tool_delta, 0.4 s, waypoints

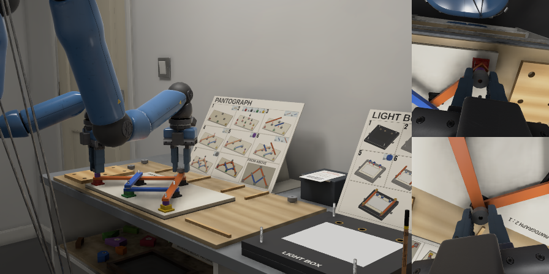R -79 341 1505, 0 100 0, -98 0 19, 25. L -339 342 1520, -1 100 0, -59 -1 81, 24. Base. Camera 1248, 0 16 99, 100 1 0

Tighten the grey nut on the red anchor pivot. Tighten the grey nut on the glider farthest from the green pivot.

R500500500500500513510 L500500500500500513511 B500500500
